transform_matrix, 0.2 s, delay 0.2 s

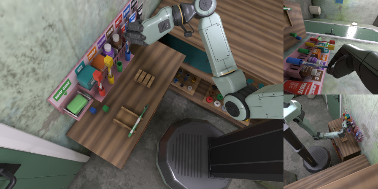R 563 -302 1087, 83 -27 -48, 38 91 15, 0, tips 19 47 148, 22 68 150, 8 54 76, -14 51 67. Camera 504 155 1654, -3 -37 -93, -99 -11 7
matrix: -0.396 0.385 0.834 0.563 0.313 0.910 -0.272 -0.302 -0.864 0.153 -0.480 1.087; gripper: 0.000; thumb: 0.019 0.047 0.148; index: 0.022 0.068 0.150; middle: 0.008 0.054 0.076; ring: -0.014 0.051 0.067

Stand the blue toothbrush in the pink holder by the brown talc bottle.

matrix: -0.396 0.386 0.833 0.563 0.313 0.910 -0.273 -0.302 -0.863 0.153 -0.481 1.044; thumb: 0.021 0.055 0.146; index: 0.023 0.060 0.147
